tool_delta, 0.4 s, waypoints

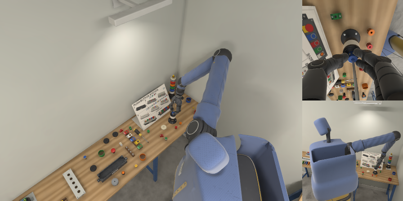R 200 1448 1136, -18 95 -24, 58 -9 -81, 14, tips 0 -21 176, 15 11 178, -15 19 177. Base. Camera 2386, -1 75 66, 100 1 0

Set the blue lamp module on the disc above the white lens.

R500500501500500500584t500446506i500558505m500553505 B500500500
